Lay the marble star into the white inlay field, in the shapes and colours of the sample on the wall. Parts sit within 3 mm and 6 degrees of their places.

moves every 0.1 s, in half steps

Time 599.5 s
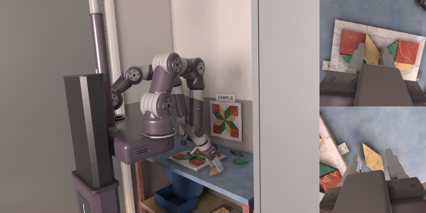C509 R561624528542589517538499407056e536503519 L552619586540586531561500421037e507504564

hold
hold
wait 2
R496498501
hold
hold
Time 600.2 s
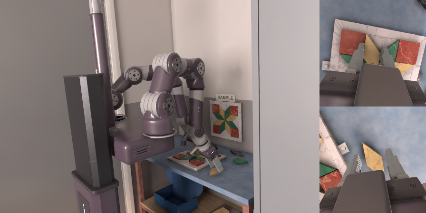C509 R560624529542589517538500407056e536503519 L552619586540586531561500421037e507504564

hold
R499498498500500500460 L497498499500500500510
R499498498500500500460 L497498499500500500508
R497498499500500500460
R498498501499500498490
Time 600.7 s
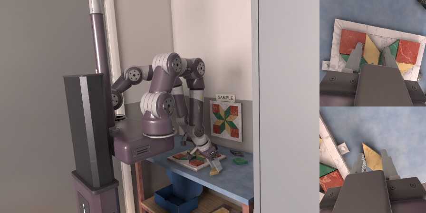C509 R560624528542589517538500407037e536503519 L552619586540586531561500421045e507504564

R498486501499500498490 L498486501
R498464501500500500490 L498464501
R489450510502498499500 L485452506498500501540
R477450530502492499500 L463452516498498501540
R461460555500486500500 L438456527498496501538
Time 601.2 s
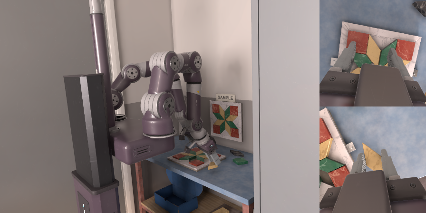C509 R558616531542589518540500408037e531495519 L548611588540587530562499421085e503496566

R449472576500484500500 L416458537499494503500
R440484586500484500500 L405460543499494503500
R439492589500484500500 L401460545501494502500
R441498583501484502500 L404460542501494502500
R447502575501484502500 L411462537499494503500e445456529
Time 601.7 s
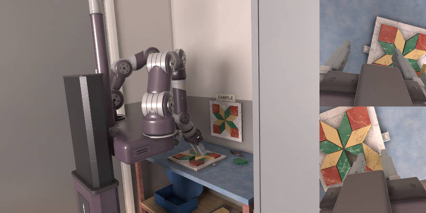C509 R544612552540589523552499415037e517492529 L525601598538587531565499424094e488483573

R457510563501484502500 L429478528500494504500e461472527
R469524543501486502500 L450504521e488498526
R483526523503490501500 L470518511499496503500
R495514508
hold
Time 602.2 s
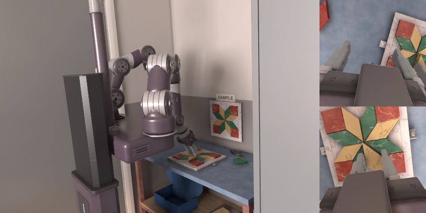C509 R538617563536589527560500420037e513497535 L514600604535588531568499426094e483481579

hold
hold
hold
hold
R502500499
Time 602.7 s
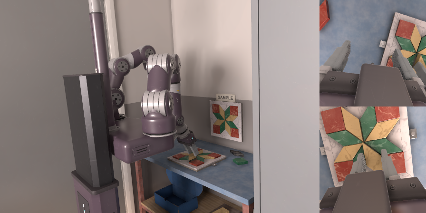C509 R538617563536589527560500420037e513497535 L514600603535588531568500427094e483481579

hold
R501498497
hold
hold
R499502498499500498500
R499506498
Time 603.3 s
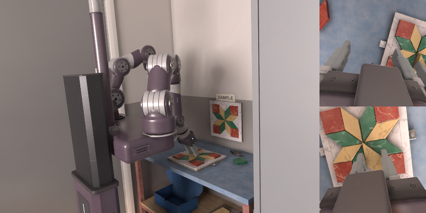C509 R538617563537589527560499420037e513497535 L514600603535588531568500427094e483481579

R499510498
R499512496
R499514496500498500500
R499512498
R500508500
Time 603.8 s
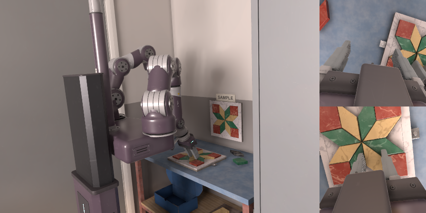C509 R538621562537589527561499421037e513501537 L514600603535588531568500427094e483481579

hold
R499498498
hold
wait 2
R499498498500500500510
R499498498500500500508
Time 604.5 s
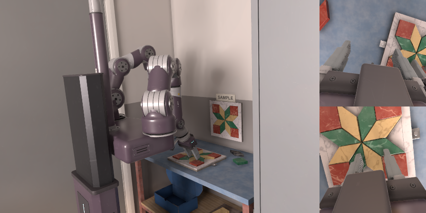C509 R538621562537589527561499421046e513501537 L514600603535588531568500427094e483481579

hold
hold
R499486498
R499464498
R504450488500502500540
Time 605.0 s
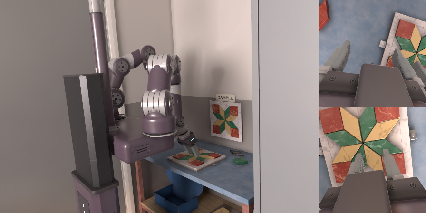C509 R538616562537589527561499421045e513498536 L514600603535588531568500426094e483481579

R516452468500504500540
R529458447502504499540
R540460430502506499517 L501498497
R546460421
R549458418499506498500
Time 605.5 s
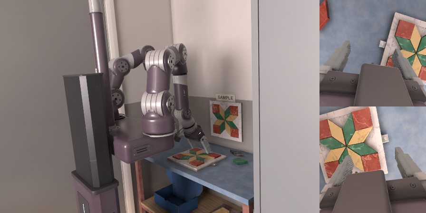C509 R547605547537589527558500419094e519487523 L514600603535588531568500426094e483481579

R546458421499506498500
R541460427499506498500
R534474441499506498500
R523496458
R513508476499504498500
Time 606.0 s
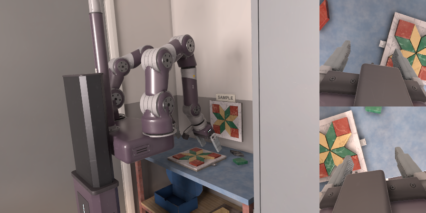C509 R556600532539588526555500416094e525480509 L514600603535588531568500426094e483481579

R505506490
hold
R499500498500500500500
hold
hold
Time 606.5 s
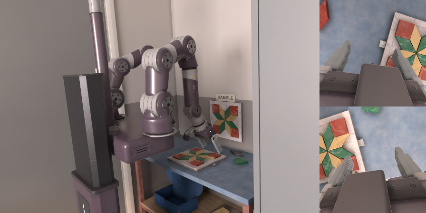C509 R556600531540588525554500416094e526481509 L514600603535588531568500426094e483481579

hold
hold
hold
hold
hold
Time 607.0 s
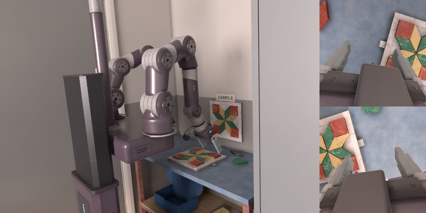C509 R556600531540588525554500416094e526481509 L514600603535588531568500427094e483481579

hold
hold
hold
hold
hold
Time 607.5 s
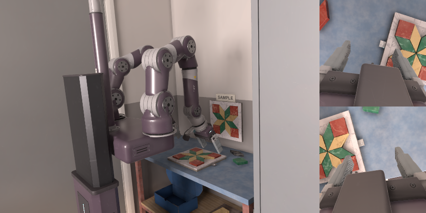C509 R556600531540588525554500416094e526481509 L514600603535588531568500427094e484481579

done
